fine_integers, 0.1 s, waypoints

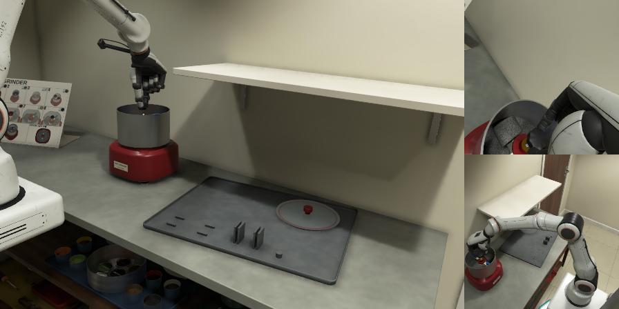R 712 172 1069, 0 0 -100, 90 43 -1, 18, tips 21 39 176, 22 93 178, 9 64 89, -15 60 80, -31 59 72. Base. Camera -279 -826 1355, 81 49 -32, 54 -84 5
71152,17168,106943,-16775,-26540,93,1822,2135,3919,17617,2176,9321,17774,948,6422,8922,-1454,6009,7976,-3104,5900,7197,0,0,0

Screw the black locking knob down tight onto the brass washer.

71258,17156,106819,-16830,-26484,-78,236,2241,4680,17489,2262,8617,17629,948,6372,8949,-1480,6017,7961,-3016,5845,7270,40,35,1
